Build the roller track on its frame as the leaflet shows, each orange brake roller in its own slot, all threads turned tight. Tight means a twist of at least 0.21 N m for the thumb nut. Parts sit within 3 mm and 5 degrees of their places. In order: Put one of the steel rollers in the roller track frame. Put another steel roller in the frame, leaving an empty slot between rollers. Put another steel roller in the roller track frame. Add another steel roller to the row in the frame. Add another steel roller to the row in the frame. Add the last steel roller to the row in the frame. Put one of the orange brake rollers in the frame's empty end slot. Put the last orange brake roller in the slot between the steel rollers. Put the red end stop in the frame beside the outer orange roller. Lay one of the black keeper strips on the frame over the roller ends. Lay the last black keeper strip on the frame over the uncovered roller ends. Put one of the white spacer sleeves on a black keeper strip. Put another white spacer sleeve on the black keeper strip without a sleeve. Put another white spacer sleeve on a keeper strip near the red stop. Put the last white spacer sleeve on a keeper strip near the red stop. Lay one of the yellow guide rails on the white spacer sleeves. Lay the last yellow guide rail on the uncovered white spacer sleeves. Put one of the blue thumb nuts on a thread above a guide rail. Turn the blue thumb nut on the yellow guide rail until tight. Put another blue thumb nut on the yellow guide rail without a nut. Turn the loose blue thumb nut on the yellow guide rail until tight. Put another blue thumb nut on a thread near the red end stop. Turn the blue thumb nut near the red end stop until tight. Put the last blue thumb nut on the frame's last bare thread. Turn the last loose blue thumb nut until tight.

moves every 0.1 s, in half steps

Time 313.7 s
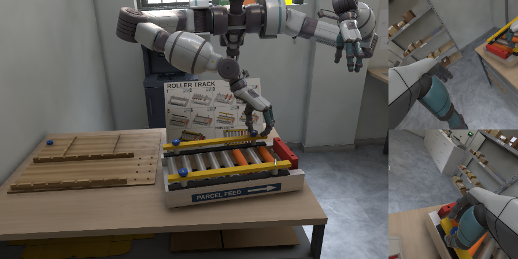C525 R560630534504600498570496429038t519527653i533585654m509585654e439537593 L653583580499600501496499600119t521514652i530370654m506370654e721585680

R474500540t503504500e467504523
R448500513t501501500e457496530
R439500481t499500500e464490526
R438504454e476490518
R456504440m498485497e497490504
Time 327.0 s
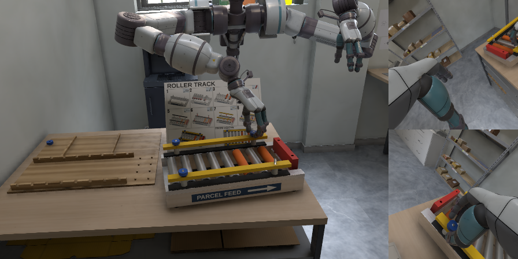C525 R554631533503600496551495414035t521530654i534586654m509586655e436540594 L653583580499600501496499600119t521514652i530370654m506370654e720585680

hold
hold
hold
hold
Rt500502500i500499500m500498500
R499498498t500506500i500496500m500495500
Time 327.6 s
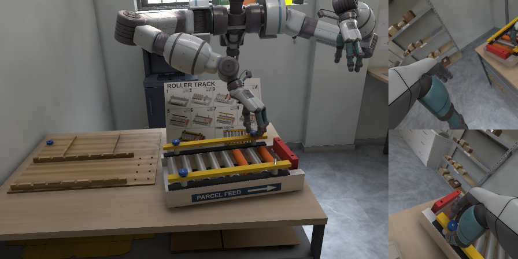C525 R555631533504600497552496415033t521531654i534585654m509585655e436540594 L653583580499600501496499600119t521514652i530370654m506370654e721585680

Rm500495500
R500500500t500505500i500496500m500495500
Rt500502500i500496501m500495500
Rt500500499i500496501m500498500
Ri500495500m500500499
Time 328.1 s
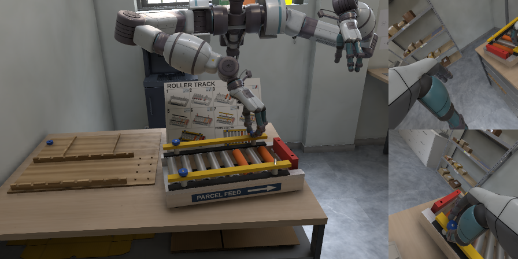C525 R555631532504600497552495415024t521535653i534579655m509580655e436539594 L653583580499600501496499600119t521514652i530370654m506370654e721585680

R500500500500498500500t501509498i499497498m500496498
Rt502521494i499492496m499490496
Rt503527492i498489496m499487495
R500500500500502500500
R500498500500506500500t502524493
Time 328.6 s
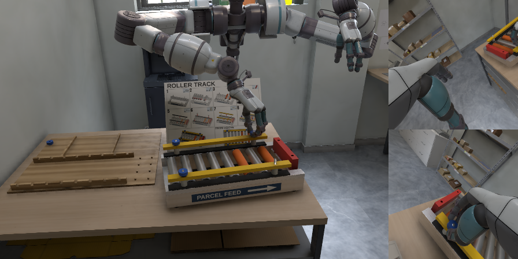C525 R554631533504600497552496415020t522538653i534578654m508578654e436540594 L653583580499600500496499600119t521514652i530370654m506370654e721585680

R500498500500512500500
R502498499498520501500
R502498499498526501500
R500500500500530500500
R499500498500532500500t505527491i498488496m500487495e517506489
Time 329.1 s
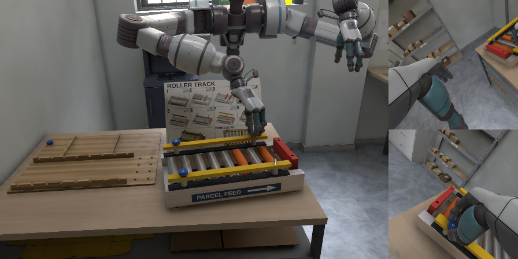C525 R555631533504600496533496406019t518538653i534578654m508578654e438542593 L653583580499600501496499600119t521514652i530370654m506370654e721585680

R499498498500532500500t506530489i498486495m500485494
R500498500498530501500t508533487i497485495m499483493
R500498500498524501500
R499498498498516501500t511533487i497486495
R497498499500510500500m499482492
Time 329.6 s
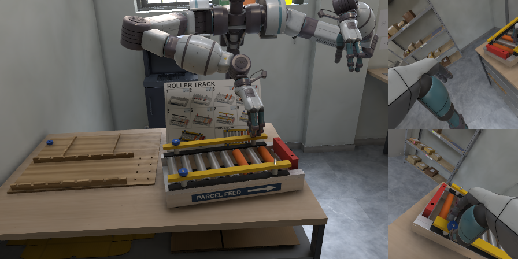C525 R555631533503600495513495401018t515539652i534576654m509579655e442544590 L654583580499600501496499600119t521514652i530370654m506370654e721585680

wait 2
Rt510525492i498490497m499486495
Rt504509498i499497499m500495498
Rt500499500i500501500m500501500
hold
Rm500501500
Rt500500499i499500500
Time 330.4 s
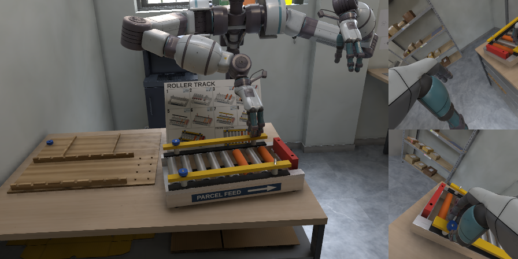C525 R555631532503600495511495401023t515536653i535578654m509581655e442544590 L653583580499600501496499600119t521514652i530370654m506370654e721585680

Rt500498500i499502500m500503500
Rt502493500i499507500m500506500
Rt505492501i499510500m500506500
Rt505495501m500503500
Ri500502500
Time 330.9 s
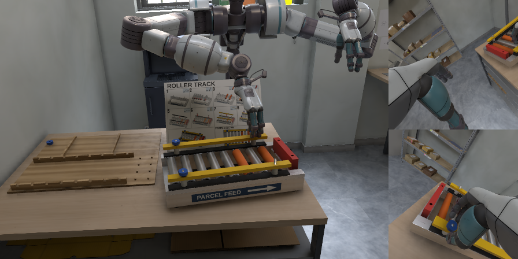C525 R554631532503600495511495401038t520529653i533588654m509587655e442544590 L653583580499600501496499600119t521514652i530370654m506370654e721585680

Rt502500500
R500498500
R500482500
R496466500t500501500m500499499e496474505
R472460504500502500500t500502500m500498499
R444464506501504502500t501506499i500498500m500497499
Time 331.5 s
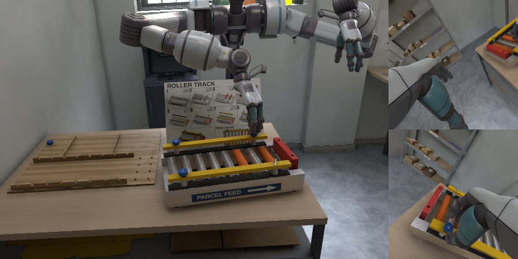C525 R553625533503600495511495401036t521530653i534587654m509586654e440540592 L654583580499600500496500600119t521514652i530370654m506370654e721585680

R414480509503506501500t501500500i500501500m500501500e434488546
R396490510502508499500t500499500i500499500m500501500e420492558
R387500510500508500500e418498566
R388504512501508502500e420502569
R389500511503508501500e423500572
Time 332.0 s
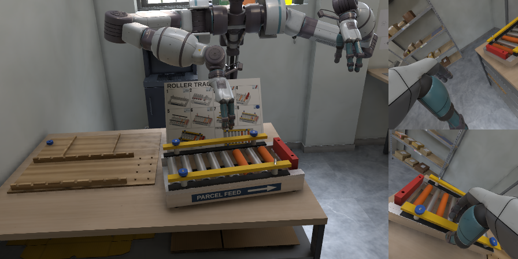C525 R526622535502600495504495400034t522531653i533586654m509586654e420539607 L653583580499600500496500600119t521514652i530370654m506370654e720585680

R390502512503508501500e427504575
R390500512500508500500e432504579
R389496511500508500500e434502584
R388504512503510501500e441506580
R389504511503510501500e448508579
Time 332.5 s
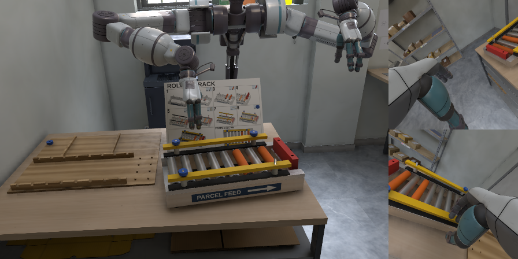C525 R497623539502600496497496400035t522531653i533586654m509586654e402540628 L653583580499600500496500600119t521514652i530370654m506370654e720585680

R391502514500508500500e451510584
R390500515500508500500e454508587
R391508521503508501500
R392508523501508502500
R393508525500508500500
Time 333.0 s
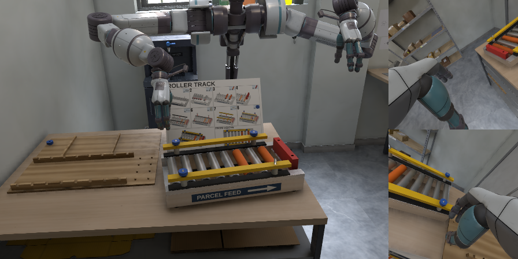C525 R468624543501600497489497401035t522531653i533586654m509586654e390544652 L653583580499600500496500600119t521514652i530370654m506370654e721585680

R393512529500508500500
R394514531500510500500
R394516531500510500500
R394514531501508502500
R395514533501508502500
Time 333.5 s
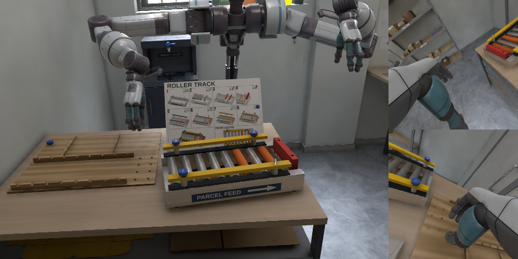C525 R439627552501600497481497402035t522531653i533586654m509586654e384549675 L653583580499600500496500600119t521514652i530370654m506370654e721585680

R395516533502508499500
R396514530502508499500
R394514531500508500500e499512564
R395514533501508502500e502516565
R395514533501510502500e501516559
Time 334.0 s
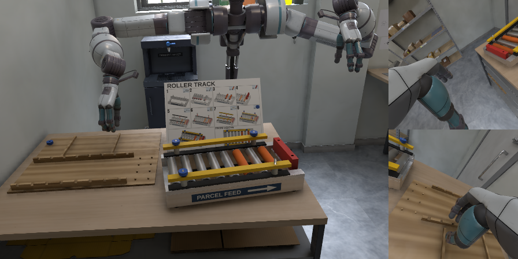C525 R411632560501600498474499403035t522531653i533586654m509586654e382552694 L653583580499600501496499600119t521514652i530370654m506370654e721585680

R396512530500510500500e501510552
R395518533500508500500e503508546
R394514531500508500500e503508542
R394514531501508502500e503506535
R394514531500508500500e503504530
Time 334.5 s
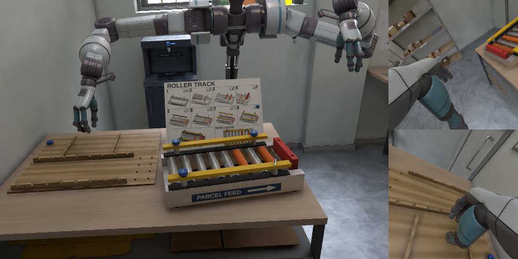C525 R383635569501600499467499406035t522531653i533586654m509586654e383554706 L653583580499600500496500600119t521514652i530370654m506370654e721585680

R395514533500510500500e503504526
R395514533501510502500e503502521
R395514533501508502500e502504517
R394514531501508502500
R394514531501508502500
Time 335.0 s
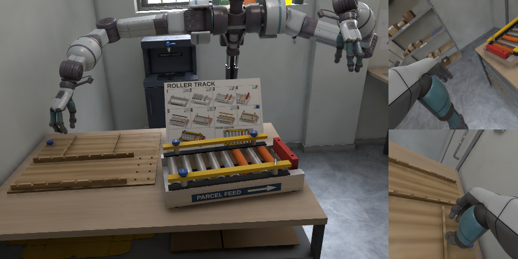C525 R355639577501600499460500408035t522531653i533586654m509586654e384555711 L653583580499600501496499600119t521514652i530370654m506370654e720585680

R396514530498508501500
R400518530498508501500e499502494
R410524527501508502500e499506489
R442534518501506502500
R473536506
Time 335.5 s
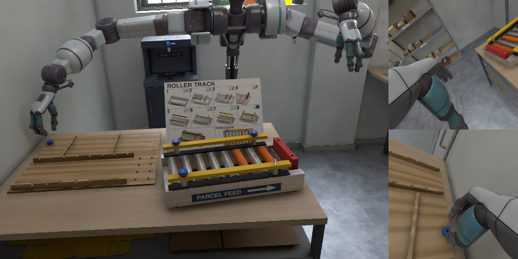C525 R332645584501600499454500411035t521531653i533586654m509586654e383555708 L653583580499600500496500600119t521514652i530370654m506370654e721585680

R493528504
hold
hold
R502500499
hold
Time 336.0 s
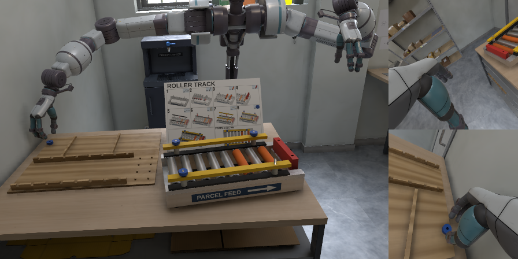C525 R331648585501600499454500411035t521531653i533586654m509586654e383555707 L653583580499600501496499600119t521514652i530370654m506370654e721585680

hold
hold
R501500497
hold
hold
hold
